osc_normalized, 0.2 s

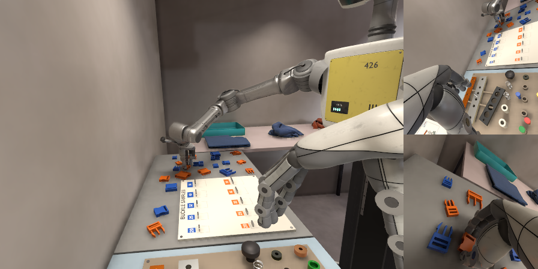R 570 -506 820, 0 0 -100, -56 -83 0, 33, tips 15 26 134, 26 75 135, 7 75 135, -11 44 69. L 602 342 1066, 0 0 -100, -50 86 0, 104, tips 9 10 133, 25 -112 135, 6 -113 135, -11 -113 131. Base. Camera 789 488 1224, -29 -93 -23, -95 30 -4

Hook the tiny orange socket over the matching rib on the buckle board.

[0.001, 0.014, 0.100, 0.000, 0.000, 0.000, 0.65, 0.000, 0.000, 0.000, 0.000, -0.014, -0.001, 0.004, -0.012, -0.001, 0.000, 0.000, -0.016, 0.000, 0.000, 0.000, 0.000, 0.000, 0.000, -1.00, 0.000, 0.000, 0.000, 0.000, 0.000, 0.000, 0.000, 0.000, 0.000, 0.000, 0.000, 0.000, 0.000, 0.000, 0.000]
